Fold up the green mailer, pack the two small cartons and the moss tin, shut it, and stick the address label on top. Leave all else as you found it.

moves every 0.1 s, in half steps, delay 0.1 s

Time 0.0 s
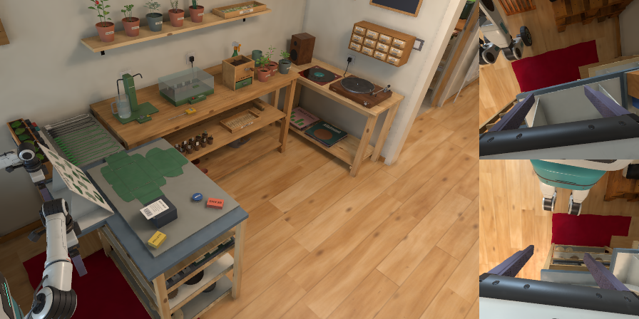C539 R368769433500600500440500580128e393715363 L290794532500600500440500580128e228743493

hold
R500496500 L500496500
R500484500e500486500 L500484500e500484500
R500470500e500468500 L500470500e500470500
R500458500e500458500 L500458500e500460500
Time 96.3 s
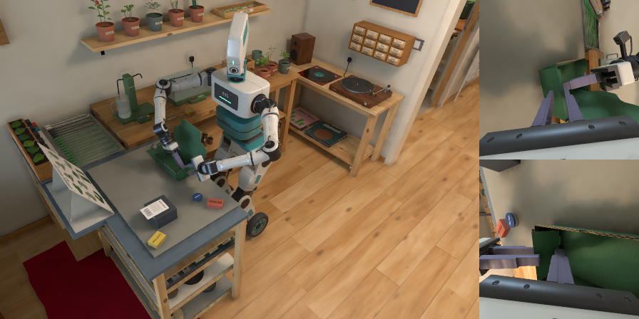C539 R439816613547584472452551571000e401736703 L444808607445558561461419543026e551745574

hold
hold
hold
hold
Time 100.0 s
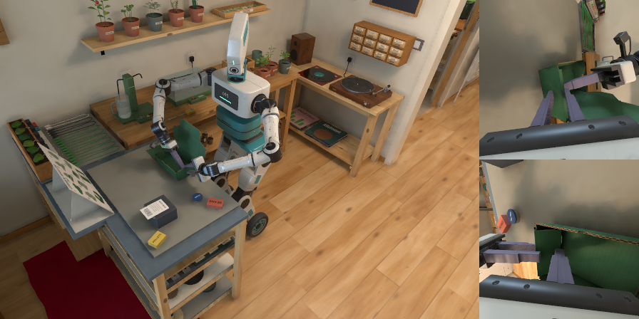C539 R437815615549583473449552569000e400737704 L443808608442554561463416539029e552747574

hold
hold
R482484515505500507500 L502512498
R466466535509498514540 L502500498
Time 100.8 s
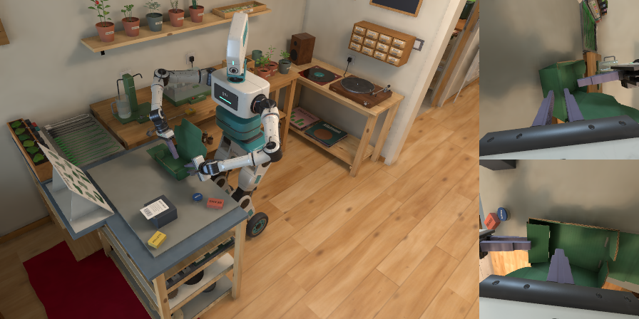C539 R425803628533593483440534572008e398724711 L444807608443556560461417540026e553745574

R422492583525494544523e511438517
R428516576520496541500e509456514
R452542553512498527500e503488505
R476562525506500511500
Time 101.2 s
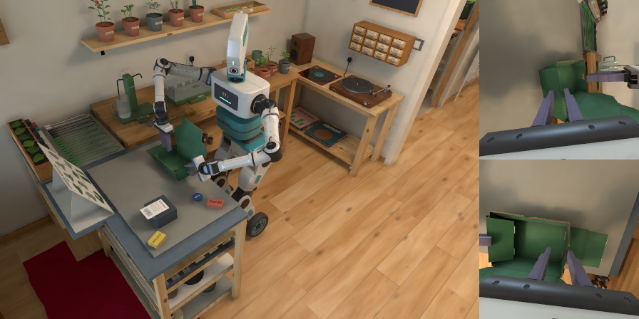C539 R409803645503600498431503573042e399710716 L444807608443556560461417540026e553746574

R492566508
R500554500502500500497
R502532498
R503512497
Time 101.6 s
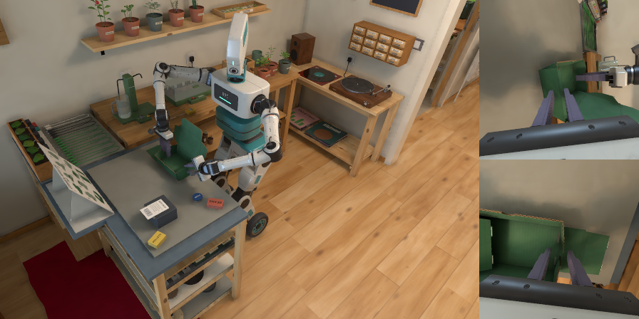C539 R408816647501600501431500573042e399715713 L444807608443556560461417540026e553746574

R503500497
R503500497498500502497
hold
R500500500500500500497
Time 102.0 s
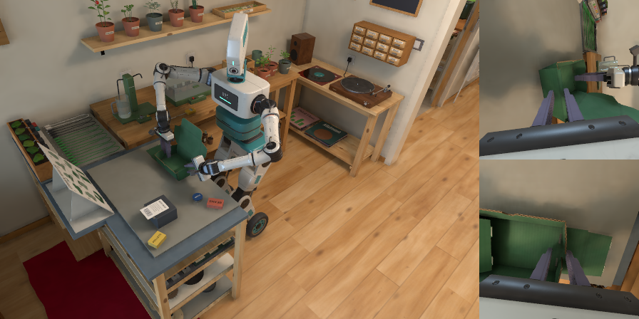C539 R408816646500600500431500573036e399715713 L444807608443556560461417540026e553746574

hold
R500500498500500500497
L500500502
R500502500500500500497 L500498500
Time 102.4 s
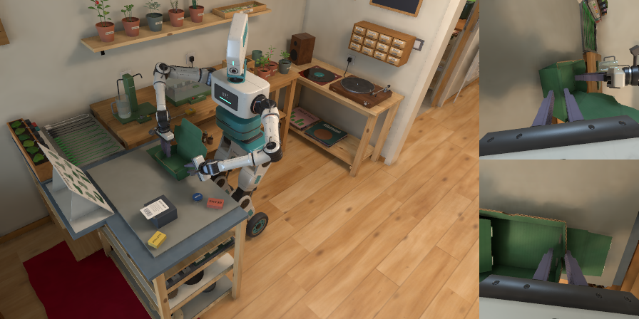C539 R408816646500600500431500573030e399715712 L444807608443556560461417540026e553746574

R500508500 L500496500
R500516500500500500497 L500496500
R500522500
R500522500500500500497
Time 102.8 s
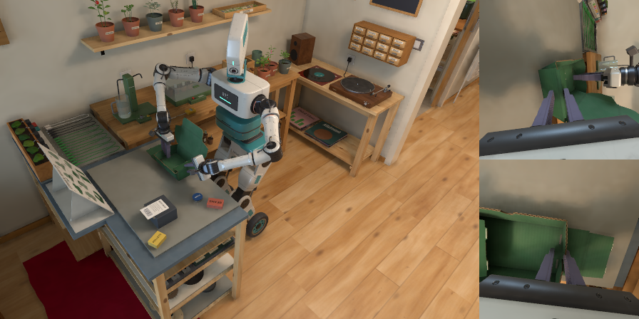C539 R408819646500600500431500573024e399717712 L444807608443556560461417540025e553745574

R500516500 L500500500
R500506500500500500497
R500500500
R500500500500500500497
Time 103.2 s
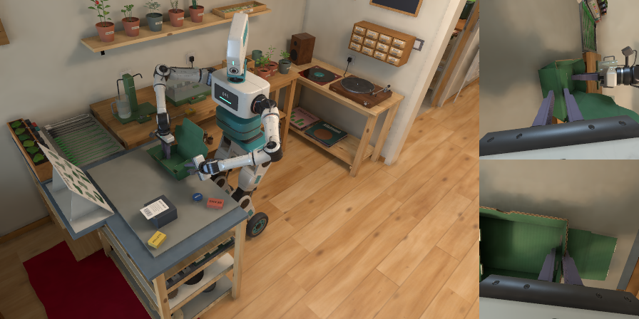C539 R408820646500600500431500573018e399718711 L444806608443556560461417540026e553745574

hold
R500500500500500500497
hold
R500500500500500500497
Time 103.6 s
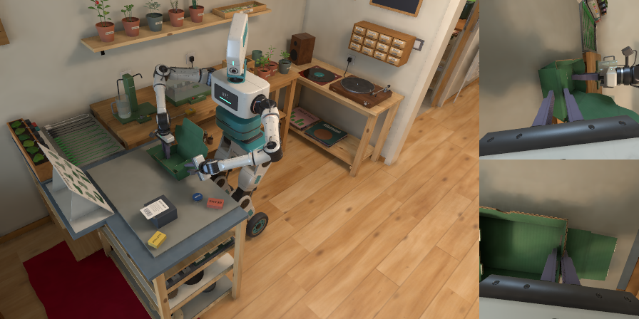C539 R408820646500600500431500573012e399718711 L444806608443556560461417540025e553745574

hold
R500500500500500500497
hold
hold
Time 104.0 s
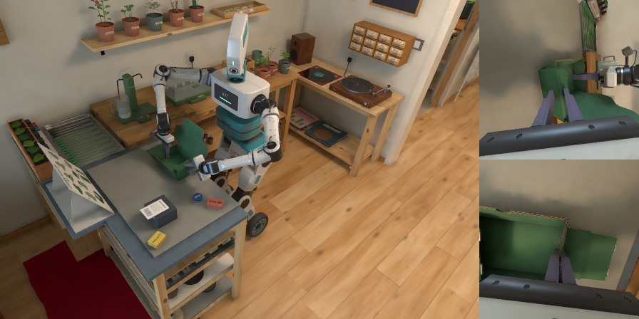C539 R408820646500600500431500573003e399718711 L444806608443556560461417540025e553745574

R500500500500500500519
hold
hold
hold
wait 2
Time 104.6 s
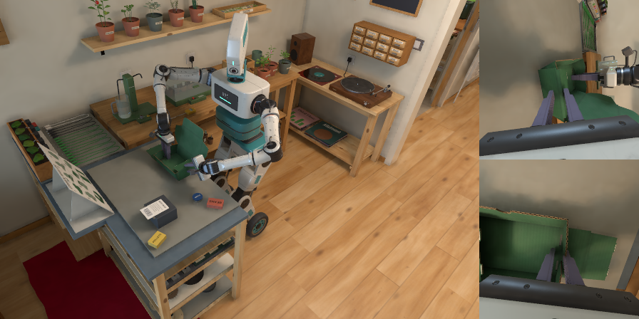C539 R408820646500600500431500573022e399717711 L444806608443556560461417540025e553745574

R498500500503500497500
R500494502511500488500
R501486504521500480500
R501480506529500471500
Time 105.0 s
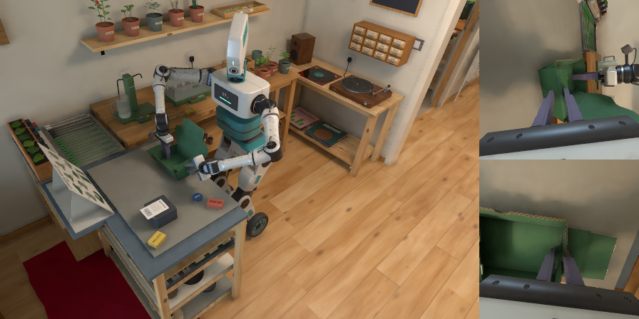C539 R408820646504600504431500573022e399719710 L444806608443556560461417540025e553745574

R503476507530500466500
R503478505527500469500
R501484504521500478496
R502492502511500488500
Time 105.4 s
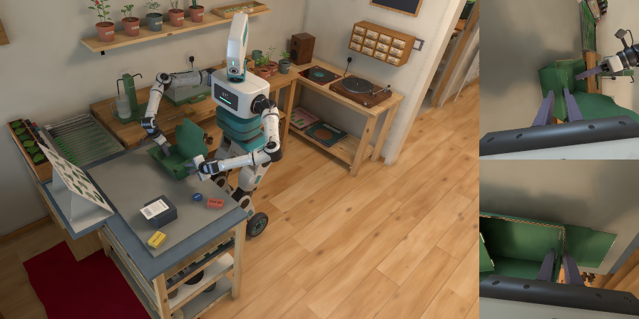C539 R408815647526593525431500573022e402727700 L444806608443556560461417540026e553745574

R500498500503500497496
R500500500500500500496
hold
R498500500500500502496
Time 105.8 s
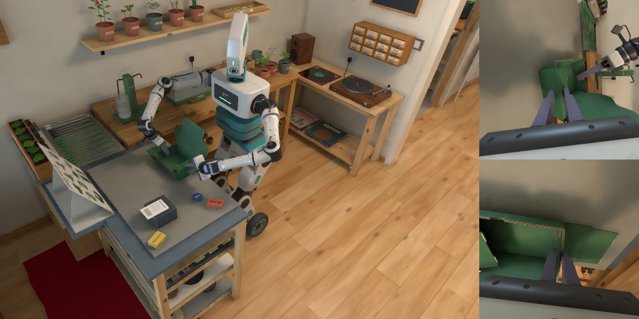C539 R409814648531590529431500573014e404729697 L444806608443556560461417540026e553745574

hold
R500500500500500500497
hold
R500502500500500500497
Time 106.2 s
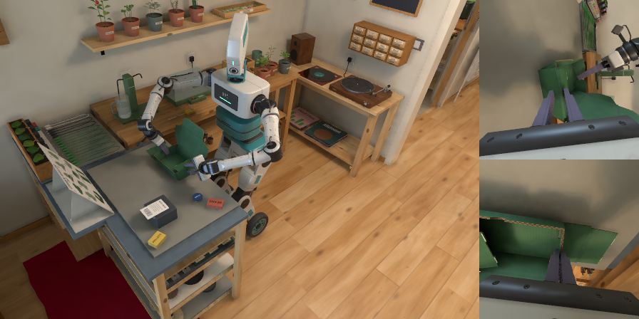C539 R409813648531591529431500573003e404729697 L444806608443556560461417540026e553745574

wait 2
R500502500500500500505
hold
R500502500498500502500
R498506500494500507500
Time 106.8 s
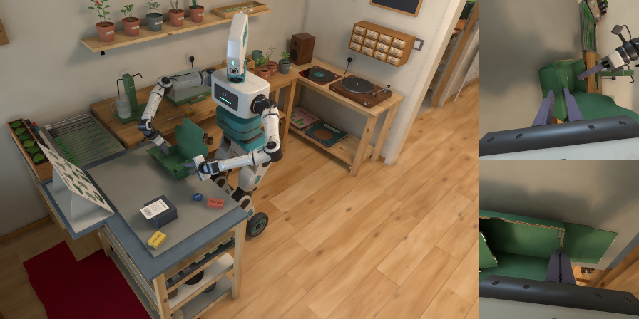C539 R409813648531591529431500573002e404729698 L444806608443556560461417540026e553745574

R498512498489500514500
R496516499484500517500
R496520499482500518500
R496524499481500520505
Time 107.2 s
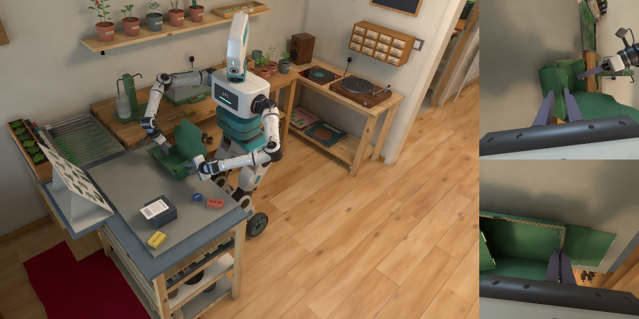C539 R408814647523595522431500573003e402725702 L444806608443556560461417540025e553745574

R496526499481500522500
R496526501481500522500
R496526501481500520500
R496524501487500513500e497488512
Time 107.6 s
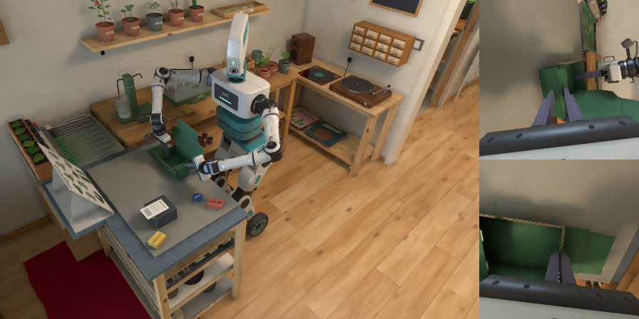C539 R408818647507599507431500573003e399720710 L444806608443556560461417540025e553745574

R498520500494500507500e502492498
R498522500
R498520502
R498518502
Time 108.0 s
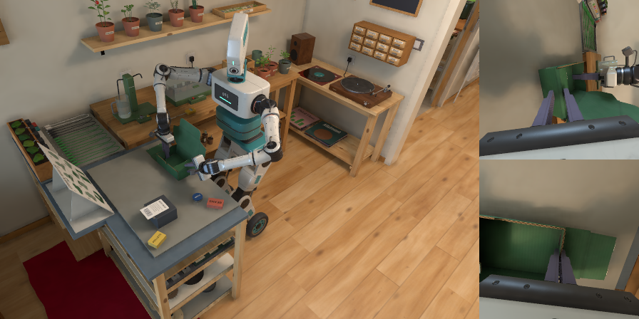C539 R408820646500600500431500572003e399717712 L444806608443556560461417540025e553745574

hold
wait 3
R498518502500500500490 L498504502
L497506505
L496508507500498500497
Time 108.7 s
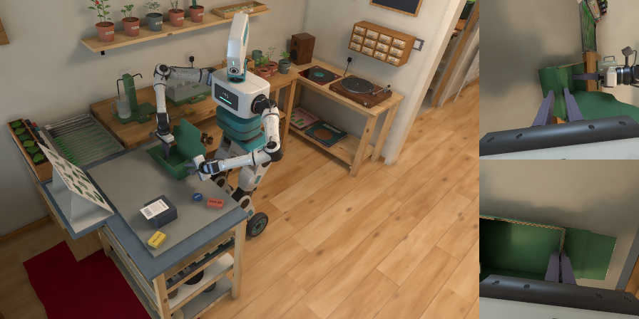C539 R408820646500600500431500572003e399717712 L444807608443556560461417540026e553745574

R498518502500500500517 L498508508500498500509
hold
hold
L498506502
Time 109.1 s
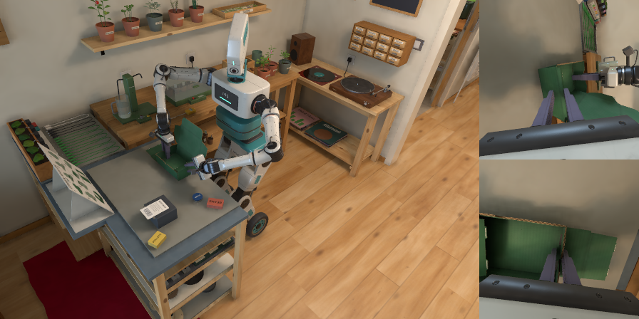C539 R408820646500600499431501572019e399717712 L444807609442556559461417540025e554745574

R494516507502500500500
R494504507
R494490507
R497476505500498500500
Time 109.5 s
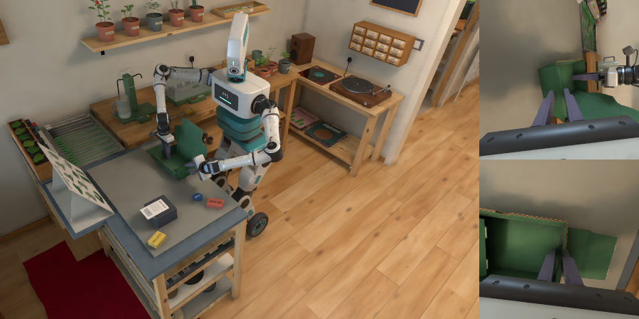C539 R408820646500600500431500572020e399717711 L444807609442555560461417540026e554746574

R502468500 L498504500498500500500
R500480500
hold
hold
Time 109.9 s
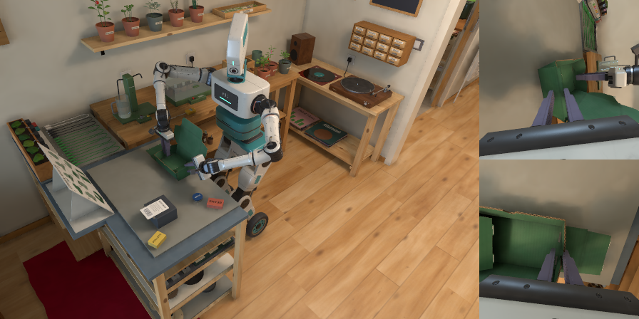C539 R408815647500600500430500572020e399714714 L444807609442556560461417541026e554745574

R500500500500500500480
hold
hold
hold
hold
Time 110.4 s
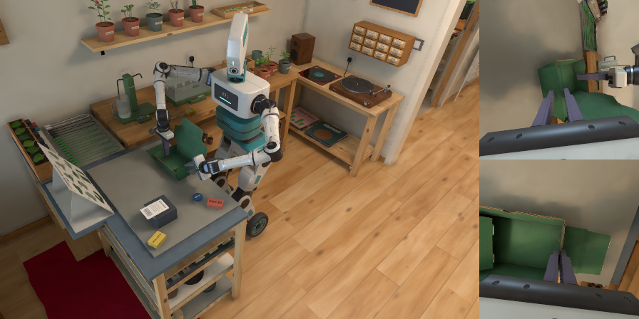C539 R408815647500600500430500572002e399714714 L444807609442556560461417541026e554745574

L500500500
R500504500 L500496500
R500512500 L500496500
R500524500
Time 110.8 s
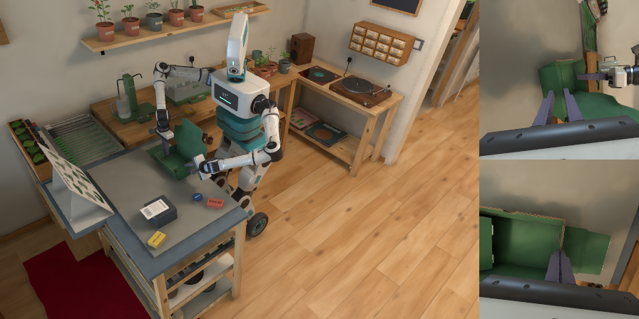C539 R408815647500600500430500572002e399714714 L444807609442556559461417541025e554745574

R498534500
R498546502 L496502499
R496550501
R495552503
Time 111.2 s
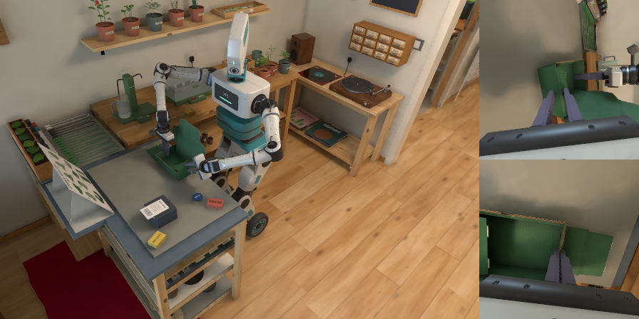C539 R408817646500600500430500572002e399716712 L444806609442556559461417541025e554745574

R495552505
hold
R498522502
R498518502
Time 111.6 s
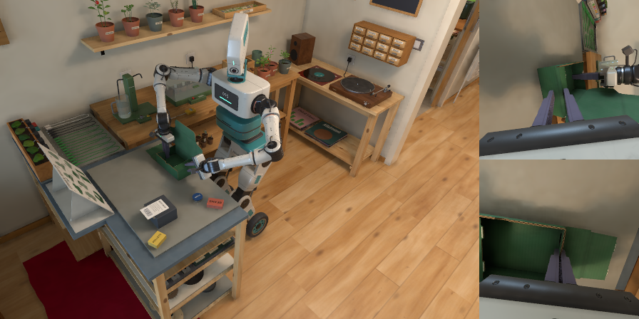C539 R408820646500600500430500572003e398717712 L444806609442556559461417541025e554745574

R498516502
hold
hold
R498510502
R496506501 L498502500498500498500
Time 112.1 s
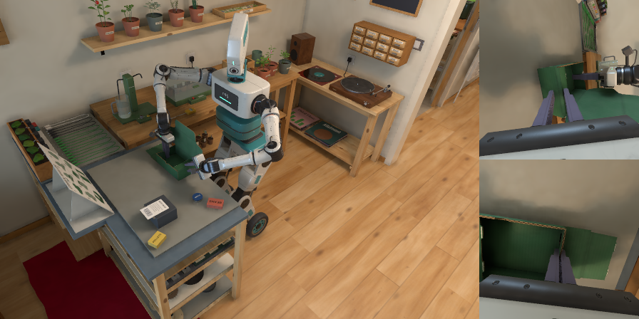C539 R408820646500600500430500572002e398717712 L444806609442556559461417541025e554745574

R496500499 L498504500490500490500
R494496499 L496504501482500482503
L495504503475500476500
L497504503471500473500
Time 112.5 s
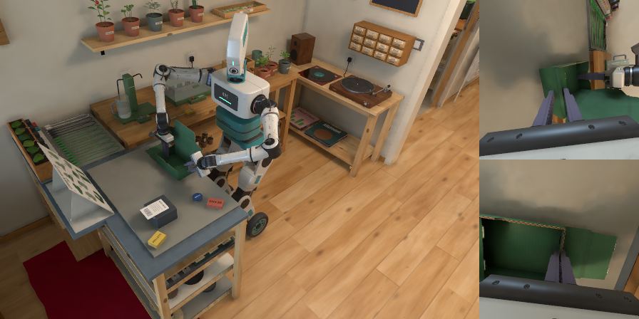C539 R407820646500600500430500572002e398717712 L443807609448567553453426548025e551740573

L499506504471500471500
L500506502471500471500
L500508502470500471500
L498510502470500471500
